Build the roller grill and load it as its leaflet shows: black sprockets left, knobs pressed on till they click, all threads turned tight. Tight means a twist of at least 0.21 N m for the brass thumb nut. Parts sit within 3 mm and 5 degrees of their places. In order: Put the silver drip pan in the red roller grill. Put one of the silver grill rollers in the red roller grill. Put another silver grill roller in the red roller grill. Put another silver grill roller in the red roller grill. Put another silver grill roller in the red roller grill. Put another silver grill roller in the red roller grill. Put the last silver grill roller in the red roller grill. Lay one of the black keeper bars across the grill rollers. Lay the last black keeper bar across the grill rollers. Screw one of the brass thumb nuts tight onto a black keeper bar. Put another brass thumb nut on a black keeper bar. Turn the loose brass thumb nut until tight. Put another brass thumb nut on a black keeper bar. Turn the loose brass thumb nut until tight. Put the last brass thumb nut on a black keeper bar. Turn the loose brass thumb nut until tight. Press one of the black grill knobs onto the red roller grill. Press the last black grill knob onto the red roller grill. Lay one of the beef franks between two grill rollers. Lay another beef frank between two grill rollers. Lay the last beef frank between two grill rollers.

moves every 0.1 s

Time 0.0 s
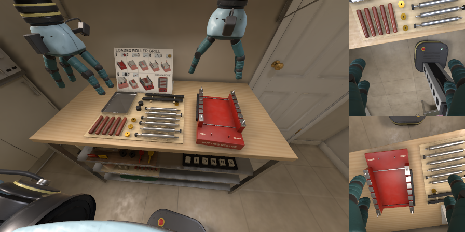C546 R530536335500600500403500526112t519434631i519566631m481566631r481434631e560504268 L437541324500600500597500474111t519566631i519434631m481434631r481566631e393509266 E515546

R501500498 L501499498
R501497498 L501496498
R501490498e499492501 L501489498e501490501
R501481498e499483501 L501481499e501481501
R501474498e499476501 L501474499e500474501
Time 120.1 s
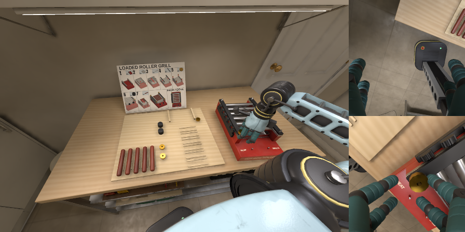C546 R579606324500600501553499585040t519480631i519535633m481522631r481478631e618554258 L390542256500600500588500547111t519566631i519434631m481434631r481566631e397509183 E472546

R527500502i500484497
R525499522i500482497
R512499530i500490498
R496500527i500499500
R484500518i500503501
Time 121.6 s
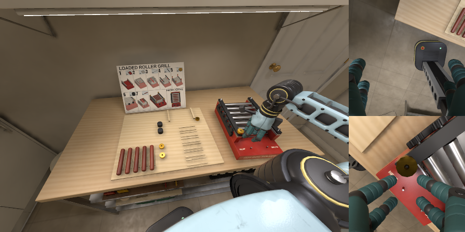C546 R585606328500600500554500584026t518478631i519520630m481522631r481478631e618555258 L390541256500600500588500547111t519566631i519434631m481434631r481566631e397509184 E472546

R496500527i500499500
R484500518i500503501
R476500512
R471501497t502511498
R472501481t502514498
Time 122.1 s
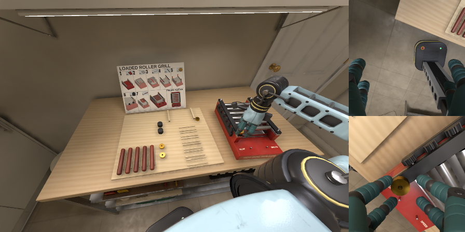C546 R578606332500600500553500585030t518476631i519521631m481522631r481478631e618554267 L390542256500600500588500547111t519566631i519434631m481434631r481566631e397509184 E472546

R487501472t502511498
R504499475t501502500e500503475
R515499491t500498500e500503486
R518500504i500492498e500502499
R513500508t500497500i500487498e500500506
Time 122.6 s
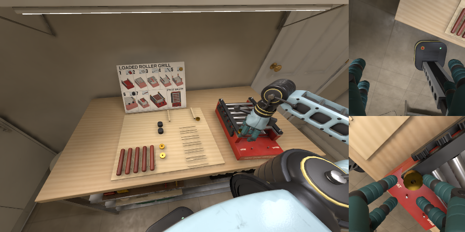C546 R580605327500600500553500585032t519479631i519527632m481522631r481478631e618554260 L390541256500600500588500547111t519566631i519434631m481434631r481566631e397509184 E472546

Ri500489497e500501505
Ri500492498
Ri500497499
Ri500498500
R501499500
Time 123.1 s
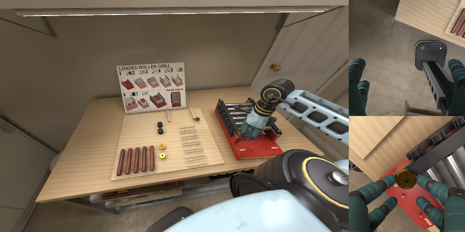C546 R581606328500600500554500584027t519478631i519521630m481522631r481478631e618555262 L390542256500600500588500547111t519566631i519434631m481434631r481566631e397509183 E472546

R506501507i500499500
R509503515i500499500
R502503518i500501500
R491502515t499506500i500502501
R481502497t499511499
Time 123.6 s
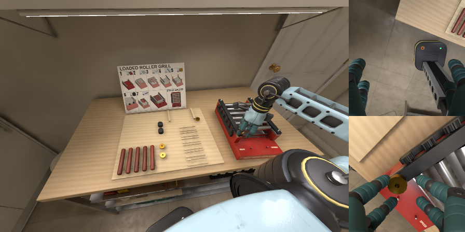C545 R581606334500600500553500585034t519471632i519521631m481522631r481478631e618555267 L390542256500600500588500547111t519566631i519434631m481434631r481566631e397509185 E472546

R478502479t500512499
R488501470t500509498i500501500e500504478
R503499472t500501500
R515500479t500498500
R523500485i500490498
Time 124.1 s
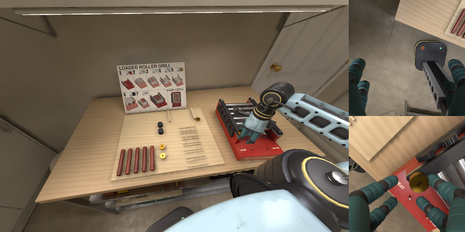C546 R579607324500600501553499585040t518480631i519536633m481522631r481478631e618555258 L390542256500600500588500547111t519566631i519434631m481434631r481566631e397509183 E472546

R526500502t500498500i500483497
R525500521i500482497
R512500530i500490498
R496500527i500499500
R484500519i500503501e499501527
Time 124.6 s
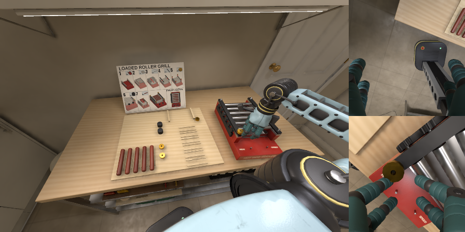C546 R585607331500600499553501585031t517472632i519519630m481522631r481478631e618554263 L390542256500600500588500547111t519566631i519434631m481434631r481566631e397509184 E472546

R477499513
R472500498t502510499
R473501481t502514498
R486501472t501511498
R503500472t500502499e499503474
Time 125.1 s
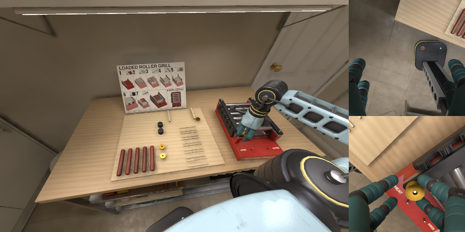C546 R576607326500600501553499585029t519482630i519526632m481522631r481478631e619554263 L390542256500600500588500547111t519566631i519434631m481434631r481566631e397509183 E472546

R517499478t500498500
R524500484i500492499
R527500502i500484498
R525500522t500499501i500482497
R512500531
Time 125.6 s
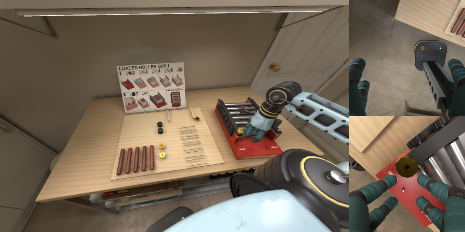C546 R585607328500600500554500584026t519478631i519520631m481522631r481478631e618554258 L390541256500600500588500547111t519566631i519434631m481434631r481566631e397509184 E472546

R496500527i500498499e501500527
R484500519i500503501e500503524
R476500513t501505499
R472500498t502511498
R473501481t502514497
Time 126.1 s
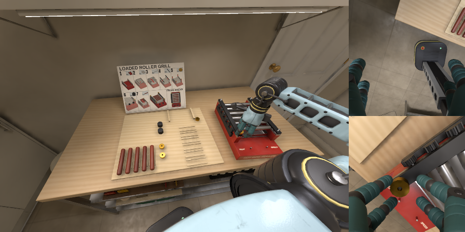C546 R579607332500600500553500585030t518476632i519521631m481522631r481478631e618555267 L390542256500600500588500547111t519566631i519434631m481434631r481566631e397509184 E472546

R487500472t501511497
R503499472t500502499
R516500478t500498500
R523500484t500496501i500491498e499502475
R525500503i500484497e500502495
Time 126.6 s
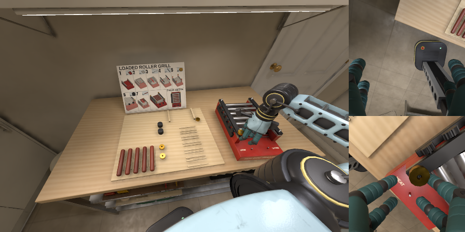C546 R581607323500600501553499584038t519479630i519532633m481522631r481478631e618554256 L390542256500600500588500547111t519566631i519434631m481434631r481566631e397509183 E472546

R522500524i500482497e501502518
R510500531
R498500526i500498500
R489500516i500502501
R484500510t501509499i500504501
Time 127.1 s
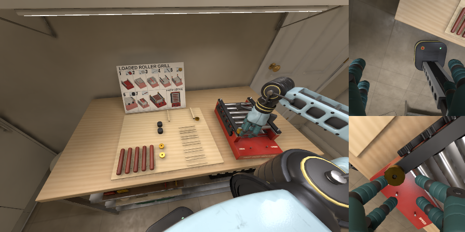C545 R583606333500600499553501585037t517467632i519520631m481522631r481478631e618554265 L390541257500600500588500547111t519566631i519434631m481434631r481566631e397509185 E472546

R478501494t501513498
R476501479t502516498
R485501473t501514497e500504479
R498499476t500503499
R510500482t500497500i500496499
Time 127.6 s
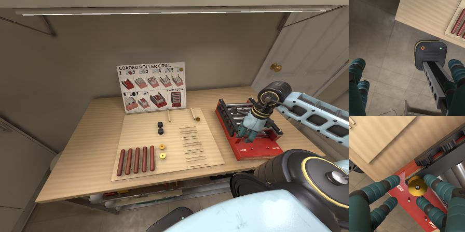C546 R578607325500600501553499585035t519483630i519533633m481522631r481478631e619555260 L390542256500600500588500547111t519566631i519434631m481434631r481566631e397509183 E472546

R517500487t500495501i500489498
R523500504i500484497
R524500521i500480497
R514500528i500485497
R500500524i500497499
